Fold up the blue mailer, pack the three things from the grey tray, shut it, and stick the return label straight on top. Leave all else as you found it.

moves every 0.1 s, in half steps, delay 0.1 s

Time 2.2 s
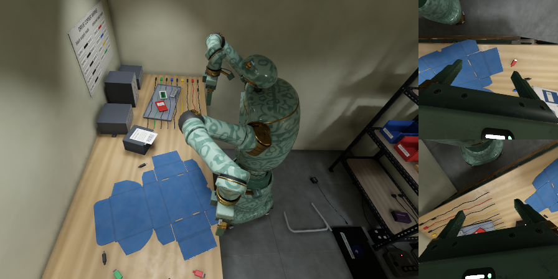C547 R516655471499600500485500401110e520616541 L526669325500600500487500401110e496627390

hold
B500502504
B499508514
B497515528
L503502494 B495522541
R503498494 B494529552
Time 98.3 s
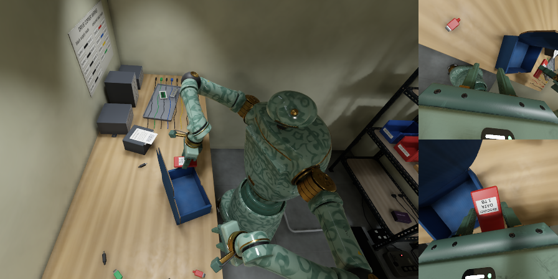C547 R491687390476597498487499599055e491633462 L524683313467586540465450579040e611650274

R540500396497474500500
R540500396497474500500
R537500403497474500500
R524500441497482500500
R510500480
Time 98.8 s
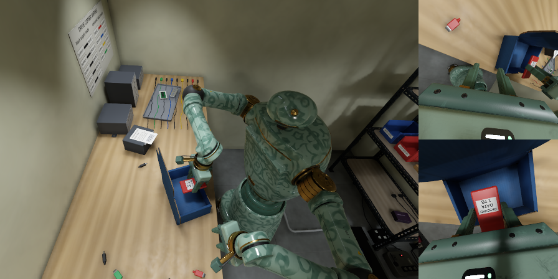C547 R501687360478597491461499592055e497633435 L524684312467586540465450579040e611650274

R503498497
hold
R499504499
R483526492
R470552486
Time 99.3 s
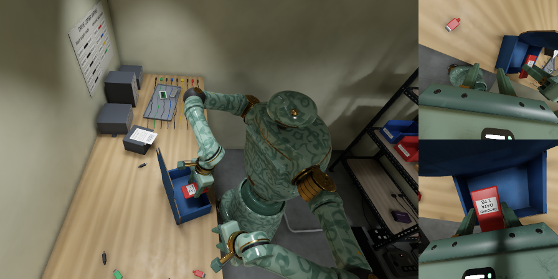C547 R502687359478597490460500592055e497633435 L524683313467586540465450579040e611650274

R478566488
R493570496500500500500
R501570501
R503566503
R501550501
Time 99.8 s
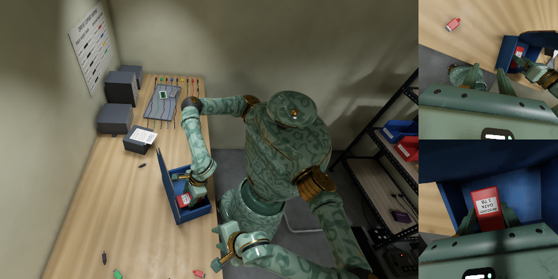C547 R497705357478597491460500592055e494644432 L524683313467586540465450579040e611650274

R501528501
R501512501
R501504501500500500512
hold
hold
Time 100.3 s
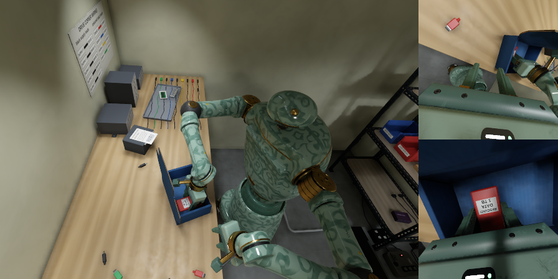C547 R497712357477597490460500592066e494648432 L524683313467586540465450579040e611650274

hold
hold
hold
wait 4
R503462503
R503426503
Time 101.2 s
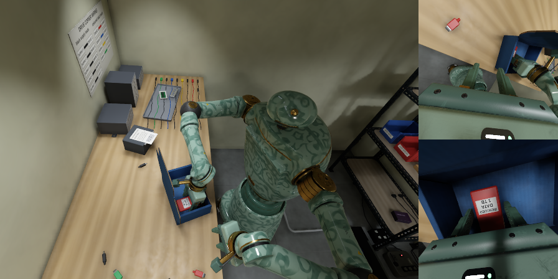C547 R497713357478597490460500592067e494649432 L524683313467586540465450579040e611650274

R502414507
R498422514500502500500
R493432534500514500500
R484444559500526500500
R476460586500534500500
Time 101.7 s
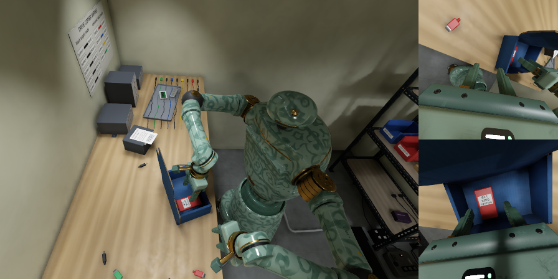C547 R497693361477597491464500593067e495636437 L524684313467586540465450579040e611650274

R470476608503540500500
R466490618503538500500
R464496619501532499500
R464498619501530499500
R466498618503530500500
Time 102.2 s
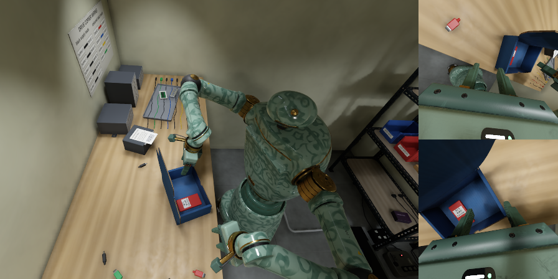C547 R489686389476597498496501600067e491633462 L524684313467586540465450579040e611650274

R467500619503530500500
R467500619501530501497
R466500621503530500500
R464500619503530500500
R466502618503530500500
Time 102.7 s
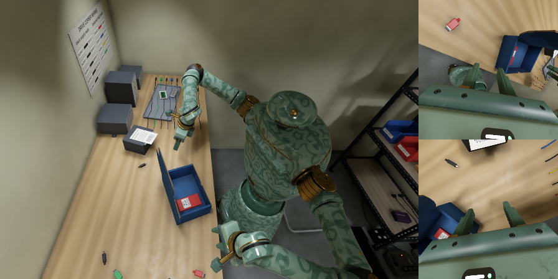C547 R480686421476597505524501597064e496635491 L524683313467586540465450579040e611650274

R464500619501530501500
R464500619501530501500
R467500619503530500500
R467500619503530500500
R464500619503532500500
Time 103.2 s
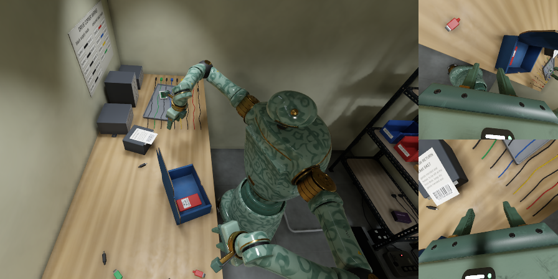C547 R470686454479597511550501587064e509642514 L524683313467586540465450579040e611650274

R463500621503532500500
R464500619504530501500
R464500619504530501500
R464500619501530501497
R466500621503530500500
